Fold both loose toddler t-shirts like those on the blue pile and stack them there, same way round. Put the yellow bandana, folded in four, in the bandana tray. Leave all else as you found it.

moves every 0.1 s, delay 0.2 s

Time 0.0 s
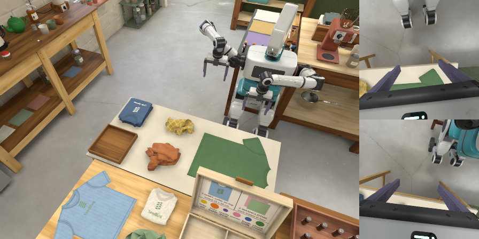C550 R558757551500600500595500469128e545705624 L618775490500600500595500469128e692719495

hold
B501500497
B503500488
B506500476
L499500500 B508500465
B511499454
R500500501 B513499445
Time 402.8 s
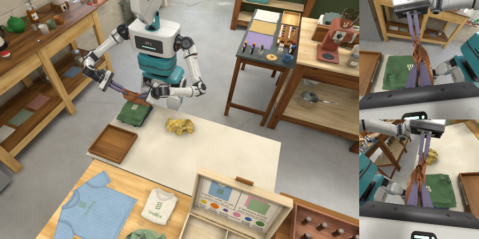C550 R411766523579560494467534412008e337749595 L433766515436560547534466588007e530758524

R496511490504499498500 L496511490504499498500
R496511490505500499500 L497511490504499498500
R496511490505499499500 L497511490504499498500
R496511489504499499500 L497511490504499498500
R496512489504500499500 L496511491504499498500
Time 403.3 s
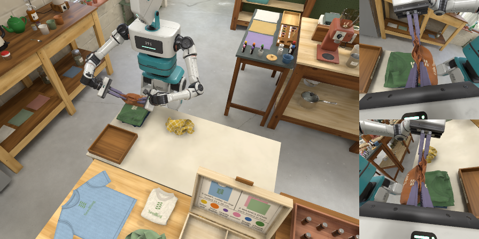C550 R409773517581558501469544415008e342750588 L431773509437558552531457585007e525758523

R497512490504500499500 L496511490504499498500
R497511490504500498500 L496511490504499499500
R496511490504500498500 L497512491504499499500
R497512491504500499500 L497513491504500498500
R497513491504500499500 L497512491504500498500
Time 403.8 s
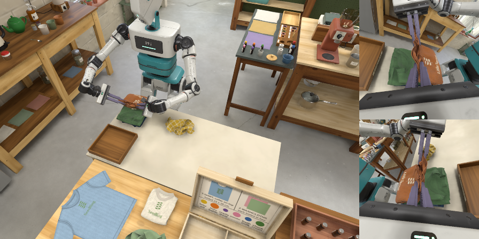C550 R407778511583556506472550418008e347749581 L429778504438556556529450582007e519757521

R497512492504500499500 L497512492504499498500
R498510494503500499500 L498511494503499498500
R499508496503500500500 L499508496502500499500
hold
R499501499 L500501499
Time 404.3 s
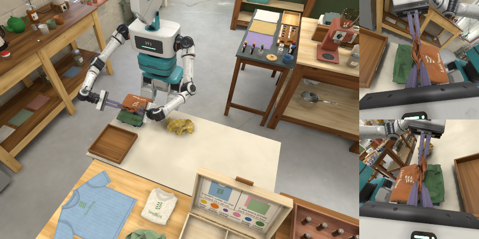C550 R405785506584552510474558423008e354748574 L428785499439553560526442577007e512755519

hold
hold
hold
R500500500500500499500
hold
L500500500501500500500
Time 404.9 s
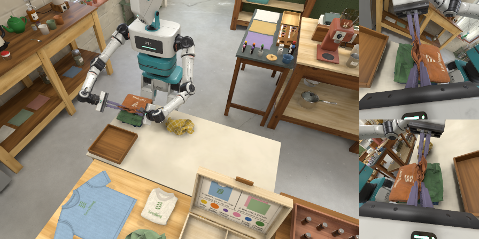C550 R405786506584553511473559424008e355747573 L428786498440552560526442577007e511755519

hold
hold
hold
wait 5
R499501498501500500500 L499501498501500499500
R499502496502500499500 L498502496502500499500
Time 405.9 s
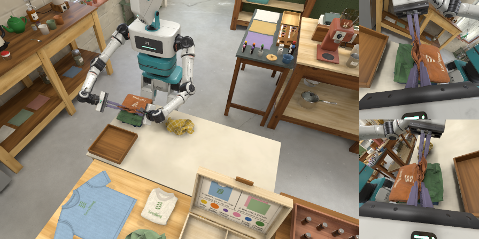C550 R405786506585552511474559424008e355747573 L428786498440552561527441577007e511755519

R499501496
L500501499
R500500500
hold
R500500500500500500520 L500500500500500500521
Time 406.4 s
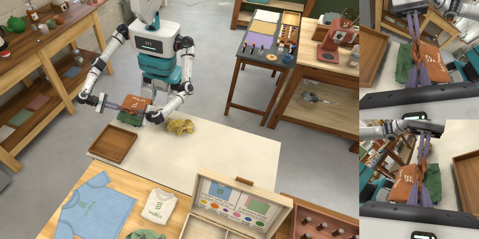C550 R405787505585551512474560425008e357746571 L427787497440551561526440576007e509754519

R500500500
hold
hold
hold
hold
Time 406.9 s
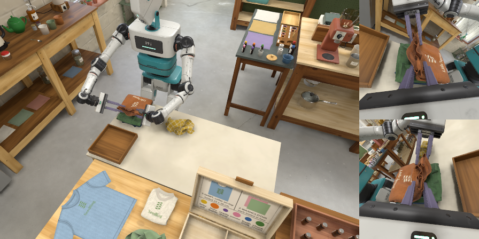C550 R405787505585551512474560424028e357746571 L427787497440551561526440576028e509754519

hold
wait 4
R496500498499500501500 L502500496499500500500
R492500496498500501500 L504500491498500501500
R487500494497500501500 L506500487497500501500
R484500493496500502500 L508500484495500502500
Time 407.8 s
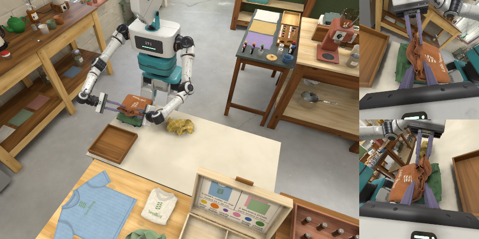C550 R404787504585552512474560424028e357746571 L427787497440552561526440576028e509753518

R482499494494500502500 L511499484494500502500
R481499495493500502500 L512499484493500502500
R480499497493500503500 L512498485493500502500
R481497498492500503500 L513497487492500503500
R482495499491500503500 L513496488491500503500
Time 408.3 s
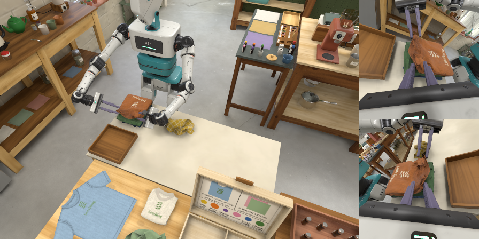C550 R396787501583555507472552419028e356742569 L433787488438555556528449581028e510750517

R484494500490500504500 L513494490490500503500
R485492501490500504500 L512491491489500504500
R486490502490500503500 L512490493489500504500
R489487503490500503500 L511488495490500504500
R491485505490500503500 L510485498491500504500
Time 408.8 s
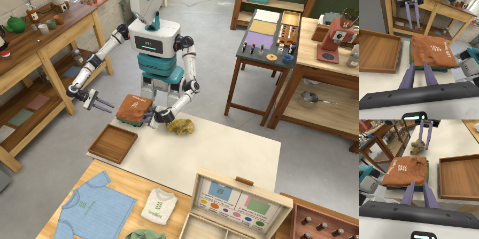C550 R386784501579561497470535411028e348742576 L440784482435561546531466589028e519750517

R493484506491500503500 L509484500492500503500
R495483506493500502500 L508483501493500502500e513502504
R496483506494500502500 L507483502494500503500
R496484506494500502500 L506484503494500503500
R497487505495500501500 L505486502495500502500
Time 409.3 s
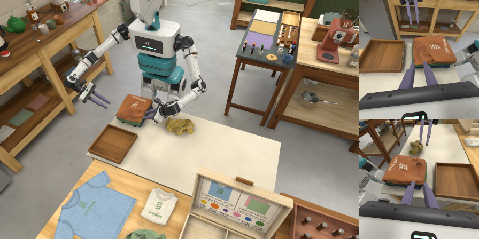C550 R381775503576564486468517407028e339743587 L445776481431564535532484593028e530751520

R499491503497500501500 L504490501497501501500
R499495501 L502496501
R500498500499500500500
hold
L500500500
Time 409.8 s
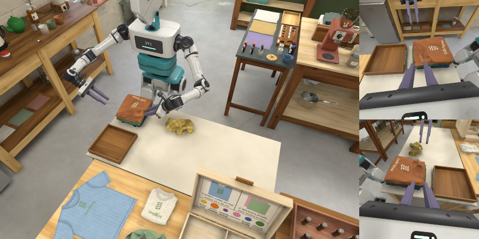C550 R380769505574565481467509406028e336742591 L447769482430564530533492594028e534751521

hold
hold
R501500504501500503522 L501500504498500497522
R502499509502500506500 L503499508497500494500
R503498515502500510500 L505498512495501491500
R503499519503500513500 L505499515493501489500
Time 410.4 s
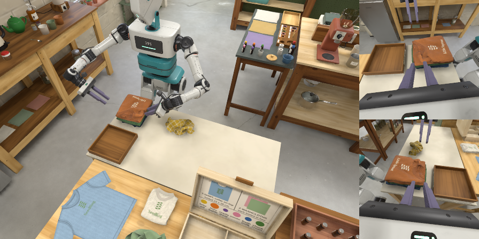C550 R380769506572567481467508406028e335742592 L448769483432567529533492594028e535750521

R503498520503500515500 L506498517493501487500
R504498521503500515500 L507497517493502487500
R504498521503500514500 L507498517493502487500
R503498521504500514500 L506498517493502487500
R504497520503500514500 L506497517493502487500e497486493
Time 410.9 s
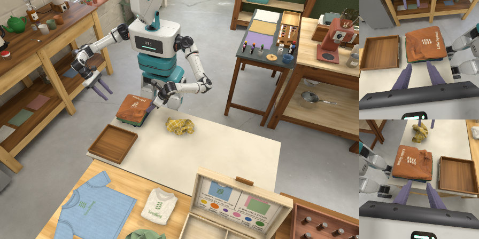C550 R382768515555582483465504406050e331737596 L450768491447582522533496594050e537746520

R504497519503500514500 L506497516494502488500e499482493
R503497516503500511500 L506497513495501490500e499483494
R502498512502500508500 L504498510497501493500e499487495
L502500505498501496500
R500500502501499501500
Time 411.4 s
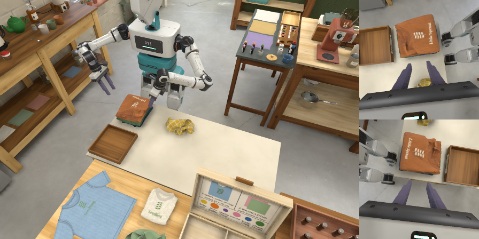C550 R384767527531594488464500407050e330732596 L454767500469594512536500593050e537739517

hold
hold
hold
B500500503
B500500509
B499500516
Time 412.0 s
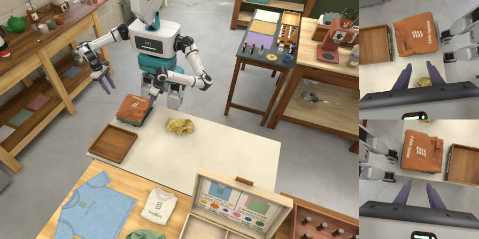C550 R384767528529595489465500407050e330731595 L454767501471595511536501593050e537737516

B499500523
R501500499 B499500529
L501500500 B499500535
B499500541
L501500500500499500500 B499500547
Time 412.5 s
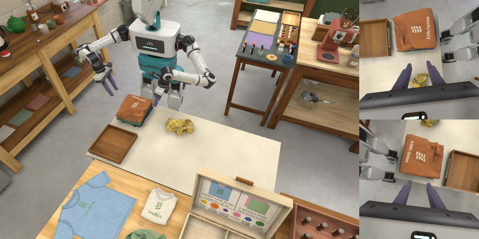C550 R389767524529595491470500405050e332731587 L461767501471595509531501595050e544737522

B498500553
B498500558
B498500562
B498500566
R501500500 B498500570
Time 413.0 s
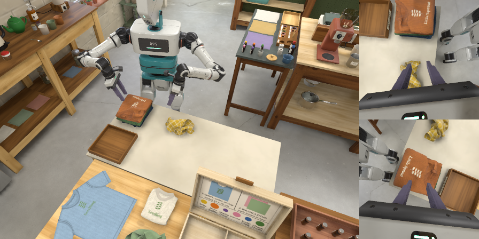C550 R408767514530595496487500401050e341731564 L482767504469595503513501599050e561737541

B498500574
B497499577
L500500501 B497499579
L500499501 B497500581
B498500582
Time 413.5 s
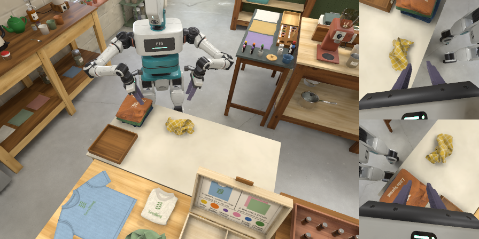C550 R441767504530595505517500401050e361731535 L515767517470595494483501599050e579737572

L501500500 B498500583
B497500584
B497500584
B497500583
B497500582
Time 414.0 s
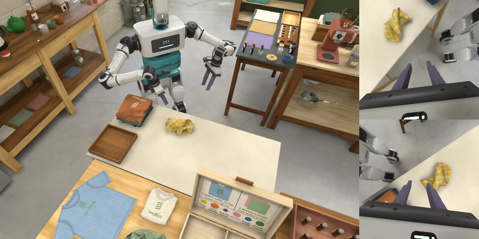C550 R478767506527595515547500412050e392731510 L545767541473595485453501589050e588737613

B498500580
B498499578
B498499575
B497500572
B498500568
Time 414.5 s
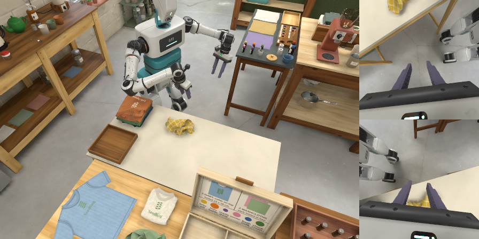C550 R509767517522595521569500428050e429731496 L563767570478595478431501572050e584737655

L500500500 B498500564
B498500560
B498500555
B499500549
R500500499 B499500543
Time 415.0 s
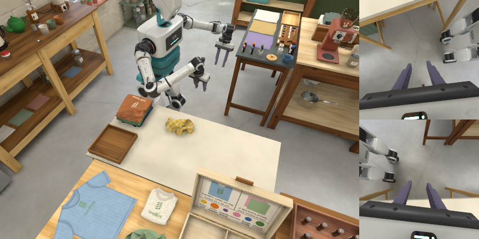C550 R536767537515595527587500451050e461731494 L573767602485595473413501550050e571737686

L500500499 B499500538
B499500532
R499500500 B499500526
B499500519
L500500499 B499500513
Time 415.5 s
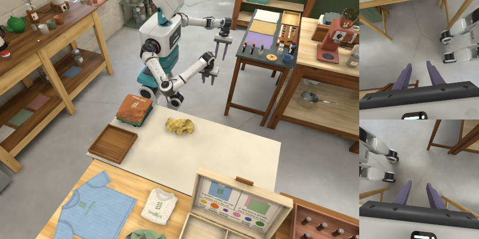C550 R549767551511595529594500465050e482731497 L575767621490595471406501535050e559737704

R500500499
B504500501
B513500500
B524500500
B534500500
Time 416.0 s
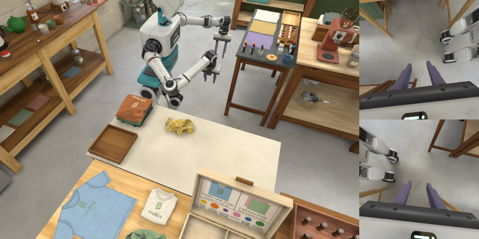C550 R552767554510595529595500469050e487731498 L575767626491595470405501531050e556737708

L501501499 B543500500
B551500501
B558500501
B563500501
B565500500
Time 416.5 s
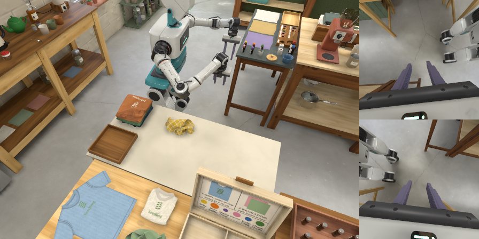C550 R567767549510595529595500469050e505731491 L591767621491595470405501531050e575737702

R500500500 B566500500
B564500500
B561500501
B556500501
B549500500
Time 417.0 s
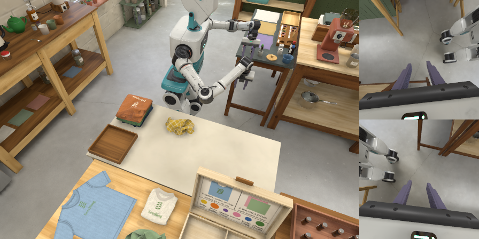C550 R605767537509595529595500469050e539731480 L628767609491595471405500531050e608737691

B540500500
L499499500500501500500 B531500500
B521500500
L499500501500500500500 B510500500
B502500498
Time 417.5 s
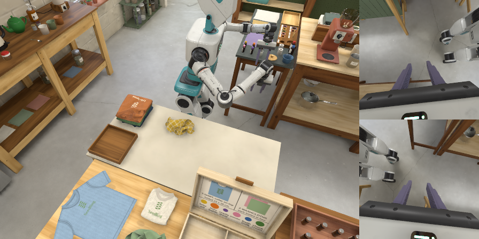C550 R627767530509595529595500469050e564731473 L650767602491595471405500531050e632737683

B500500493
B501500487
L501500499 B502500480
R500500499 B503500473
B504500467
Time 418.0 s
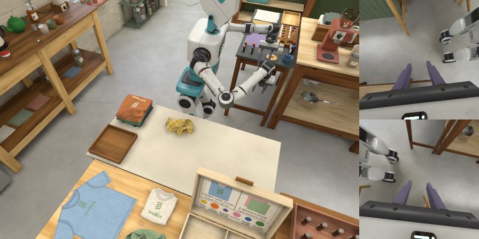C550 R630767527510595529595500467050e564731471 L654767598490595471406500533050e636737680

L500500499 B505500462
B505500456
L500500499 B505500451
R499500500 B506500445
R499500500500501500500 B506499441
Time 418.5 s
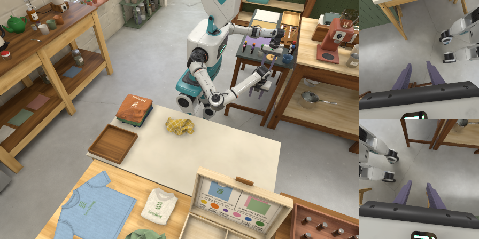C550 R621767514514595527589500455050e548731468 L655767582486595472411500545050e648737665

B507499436
B507500432
R500500499 B507500428
L500500500 B508499426
B508499423
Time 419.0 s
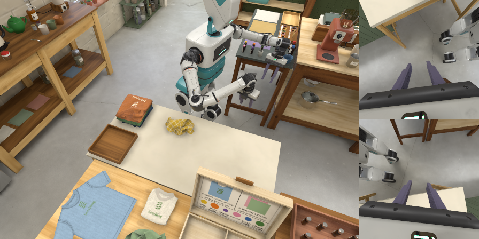C550 R602767495520595523576500435050e520731467 L651767553480595477424500565050e664737636

B508500420
B508500418
B509499417
B509499417
L499500499 B509499416
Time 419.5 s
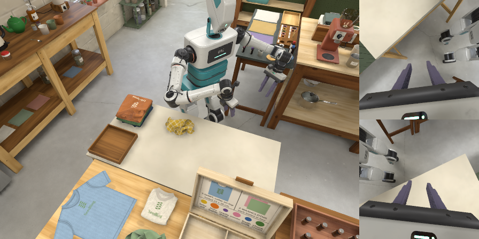C550 R572767478526595516553500415050e486731475 L636767519474595484446500584050e672737594

B508499416
B508499417
B509500418
B509500419
B508500422
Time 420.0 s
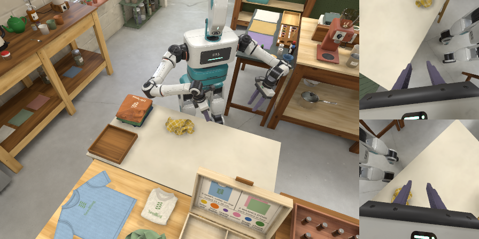C550 R536767471530595507524500403050e453731495 L609767489470595493476500597050e668737549

B507499425
B507499427
B507499430
B507500435
L501500500 B507500439
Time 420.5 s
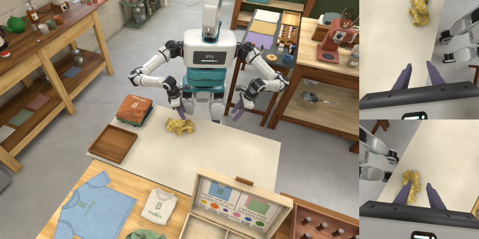C550 R502767474531595498495500400050e430731522 L577767471469595502505500600050e651737510

B506500444
B505500449
B505500454
R501500500 B504500459
L501500500 B504500465
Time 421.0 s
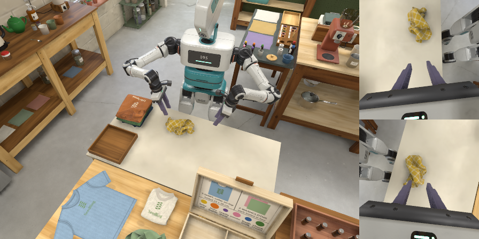C550 R478767483530595491472500404050e419731546 L550767463471595509528500596050e631737485

B503500472
B502500478
B502500484
R501500500500499500500 L501500500 B501500490
R501500499
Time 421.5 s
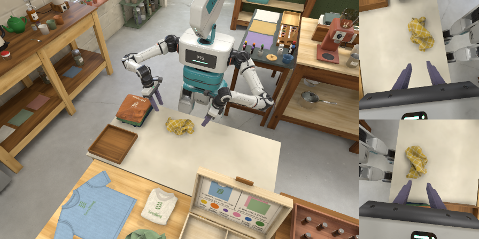C550 R467767490528595488461500408050e415731561 L536767461472595512539500592050e618737473

hold
hold
hold
R501501499500500500480
R505503495500498501500
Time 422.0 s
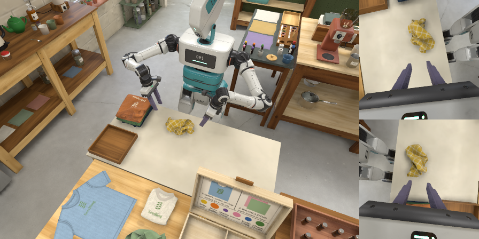C550 R465767492528595487460500409050e414731562 L533767461472595513541500591050e616737472

R510507490501495503500
R516511485501492505500
R520514480501491506500
R522515478501490507500
R522516478501488507500
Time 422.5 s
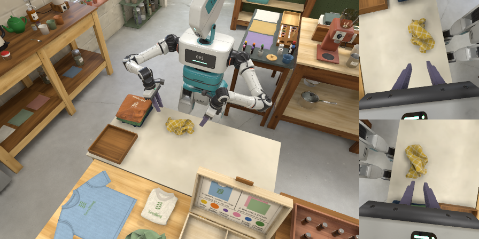C550 R469770488525596490466499406030e418732555 L533767461472595513541500591050e616737472

R521516479501488508500
R519516480500487508500
R516516483500487508500
R513516486501487508500
R508516490501488508500
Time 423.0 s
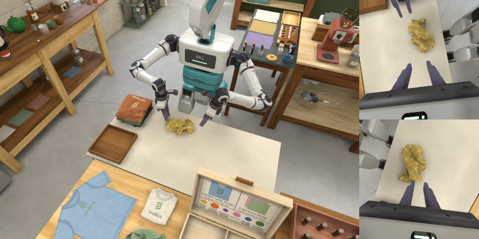C550 R481778476513599497488499401030e431731538 L533767461472595513541500591050e616737472

R504518494500489507500
R501526498500493504500
R501532500
R500528501
R500520501
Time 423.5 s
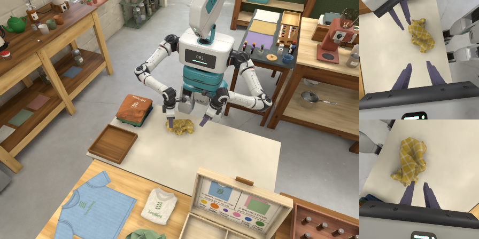C550 R485789472500600500509500400030e440732531 L533767461472595513541500591050e616737472

R499510500
R500504500
hold
hold
R500502500
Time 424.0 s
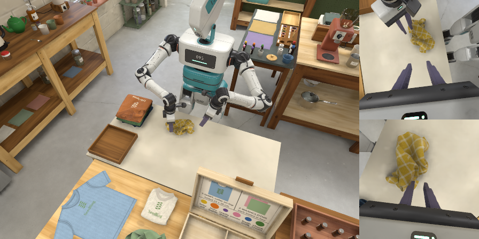C550 R485799472500600500509500400030e440736532 L533767461472595513541500591050e616737472

R499504500
R499507499
R500509499
R501510499
R501509498
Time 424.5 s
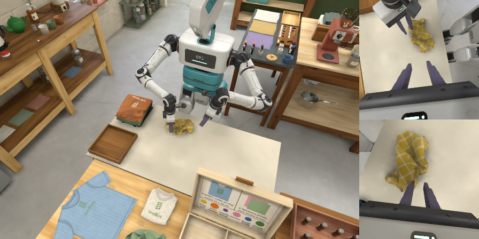C550 R484800472500600500509500400030e440737532 L533767461472595513541500591050e616737472

R501509497
R500509496
R500509495
R501508495
R501508494
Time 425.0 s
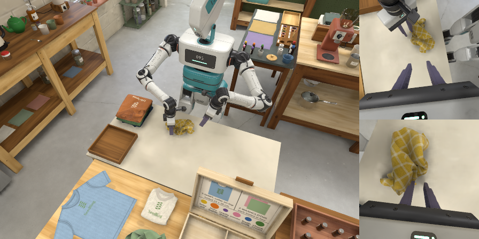C550 R485805471500600500509500400030e442739532 L533767461472595513541500591050e616737472

R500507493
R500505494
R501503496
hold
hold
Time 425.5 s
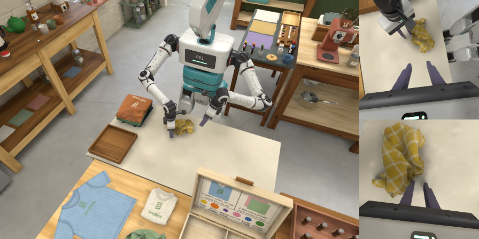C550 R485809467500600500509500400030e445740530 L533767461472595513541500591050e616737472

hold
R500494499
R501487498
R502479498
R501474499
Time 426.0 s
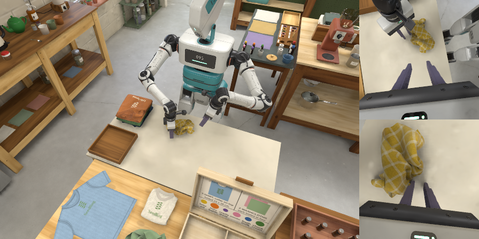C550 R485808466500600500509500400030e445740530 L533767461472595513541500591050e616737472

R500472500
R500472501
R500477501
R500484501
R500492501
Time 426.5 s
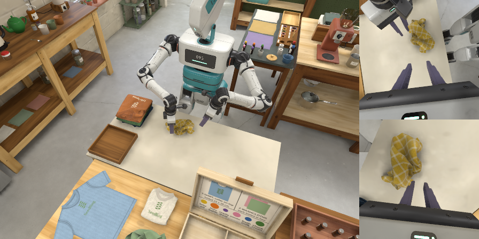C550 R486795466500600500509500400030e444734529 L533767461472595513541500591050e616737472

hold
R500500500
hold
R500500501500500500540
R499500506500500500540
R499500511500500500540
R499499513500500500540
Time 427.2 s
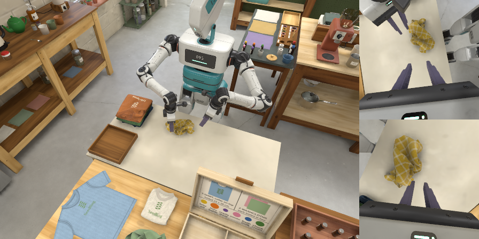C550 R486791467500600500509500400030e443732528 L533767461472595513541500591050e616737472

R499499512500500500540
R500499508
hold
R500500500
hold
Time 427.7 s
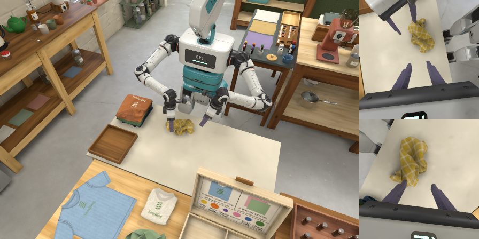C550 R485790472500600500509500400084e439732531 L533767461472595513541500591050e616737472

hold
hold
R500502500
R500505500
R500509500
R500511500
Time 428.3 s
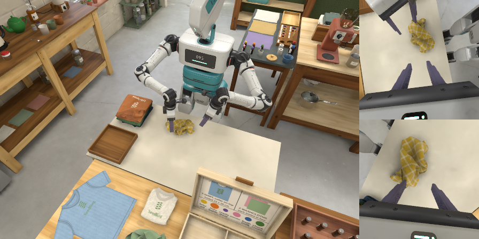C550 R485791472500600500509500400084e439732531 L533767461472595513541500591050e616737472

R500511500
R500511500e502509501
R500511500
R500511500
R500511498
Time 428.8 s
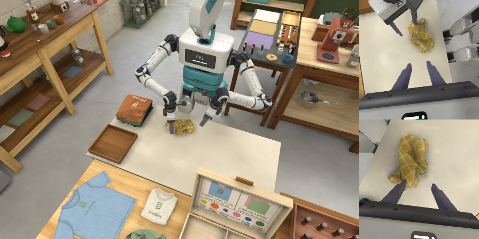C550 R485796472500600500509500400084e440736532 L533767461472595513541500591050e616737472

R500511496
R500510494
R501508492
R501507492
R501507492
